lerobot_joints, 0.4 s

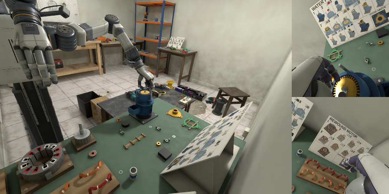R joints 141 -2 -111 104 -81 66 -79, 440 115 387, 0 0 -100, 100 0 0, 96, tips 15 -12 123, 21 106 124, 4 106 125, -13 107 122, -28 104 102. L joints 58 118 -84 123 57 -35 57, 340 559 188, 2 -3 -100, -88 -48 -1, 12, tips 17 -28 107, 18 -66 107, 6 -43 74, -10 -40 66, -21 -39 60. Torso joints 706. Base. Camera 920 115 537, -69 54 -48, 59 81 6
{"right_j1.pos": 141.3, "right_j2.pos": -2.3, "right_j3.pos": -111.3, "right_j4.pos": 103.5, "right_j5.pos": -80.5, "right_j6.pos": 65.7, "right_j7.pos": -78.7, "right_grip.pos": 100, "right_thumb_x.pos": 15.0, "right_thumb_y.pos": -12.0, "right_thumb_z.pos": 123.1, "right_index_x.pos": 21.1, "right_index_y.pos": 105.7, "right_index_z.pos": 124.2, "right_middle_x.pos": 4.0, "right_middle_y.pos": 106.3, "right_middle_z.pos": 125.3, "right_ring_x.pos": -12.5, "right_ring_y.pos": 106.7, "right_ring_z.pos": 121.6, "right_little_x.pos": -28.1, "right_little_y.pos": 104.4, "right_little_z.pos": 102.2, "left_j1.pos": 58.4, "left_j2.pos": 118.2, "left_j3.pos": -83.8, "left_j4.pos": 122.8, "left_j5.pos": 57.3, "left_j6.pos": -35.1, "left_j7.pos": 57.3, "left_grip.pos": 12, "left_thumb_x.pos": 17.1, "left_thumb_y.pos": -27.7, "left_thumb_z.pos": 106.9, "left_index_x.pos": 17.8, "left_index_y.pos": -65.9, "left_index_z.pos": 107.5, "left_middle_x.pos": 6.2, "left_middle_y.pos": -43.2, "left_middle_z.pos": 73.8, "left_ring_x.pos": -10.2, "left_ring_y.pos": -40.0, "left_ring_z.pos": 65.8, "left_little_x.pos": -21.4, "left_little_y.pos": -38.9, "left_little_z.pos": 59.5, "t1.pos": 705.6, "forward.pos": 0.0, "left.pos": 0.0, "turn_left.pos": 0.0}

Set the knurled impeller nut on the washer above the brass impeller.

{"right_j1.pos": 141.2, "right_j2.pos": -2.4, "right_j3.pos": -111.3, "right_j4.pos": 103.5, "right_j5.pos": -80.5, "right_j6.pos": 65.7, "right_j7.pos": -78.7, "right_grip.pos": 100, "right_thumb_x.pos": 14.9, "right_thumb_y.pos": -12.0, "right_thumb_z.pos": 123.1, "right_index_x.pos": 21.1, "right_index_y.pos": 105.6, "right_index_z.pos": 124.3, "right_middle_x.pos": 3.9, "right_middle_y.pos": 106.3, "right_middle_z.pos": 125.3, "right_ring_x.pos": -12.6, "right_ring_y.pos": 106.7, "right_ring_z.pos": 121.6, "right_little_x.pos": -28.1, "right_little_y.pos": 104.3, "right_little_z.pos": 102.2, "left_j1.pos": 57.5, "left_j2.pos": 120.5, "left_j3.pos": -78.4, "left_j4.pos": 123.7, "left_j5.pos": 64.4, "left_j6.pos": -37.5, "left_j7.pos": 52.5, "left_grip.pos": 13, "left_thumb_x.pos": 16.7, "left_thumb_y.pos": -27.1, "left_thumb_z.pos": 107.0, "left_index_x.pos": 17.8, "left_index_y.pos": -65.9, "left_index_z.pos": 107.4, "left_middle_x.pos": 6.2, "left_middle_y.pos": -43.3, "left_middle_z.pos": 74.3, "left_ring_x.pos": -10.2, "left_ring_y.pos": -40.0, "left_ring_z.pos": 65.5, "left_little_x.pos": -20.9, "left_little_y.pos": -38.9, "left_little_z.pos": 59.8, "t1.pos": 705.7, "forward.pos": 0.2, "left.pos": 0.0, "turn_left.pos": 0.0}
